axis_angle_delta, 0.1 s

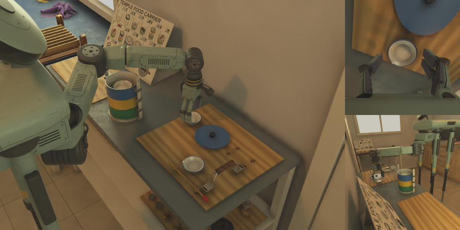R 772 90 834, 0 0 -100, -91 -41 0, 94. Base. Camera 36 -776 1742, 46 63 -63, 80 -59 0

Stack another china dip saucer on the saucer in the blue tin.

position: 0.0 0.0 -1.6; rotation: 0.74 -0.66 0.14 0.3
base: 0.0 0.0 0.0
